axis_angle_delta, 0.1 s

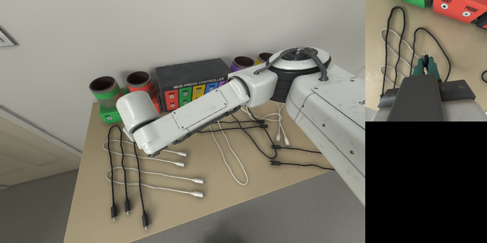R 781 270 78, 32 19 -93, 50 -87 0, 15. Base. Head -14 54. Camera 513 177 496, 56 -15 -81, -25 -97 0

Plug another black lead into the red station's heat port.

position: 3.3 0.4 -0.4; rotation: 0.00 0.00 -1.00 16.5; gripper: 0.0
base: 0.0 0.0 0.0
head: -0.1 0.0
